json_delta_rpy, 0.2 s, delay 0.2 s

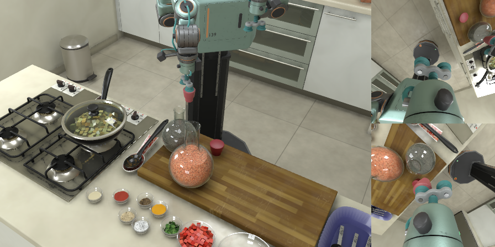R 547 -271 272, 0 0 -100, -98 -17 0, 0. L 487 -20 433, 0 0 -100, 0 -100 0, 40. Camera 1607 -517 999, -75 17 -64, 21 98 1

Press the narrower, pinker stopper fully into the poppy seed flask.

{"right": {"position": {"x": 6.2, "y": -9.4, "z": -2.9}}, "left": {"position": {"x": -0.1, "y": 0.0, "z": 0.0}}}
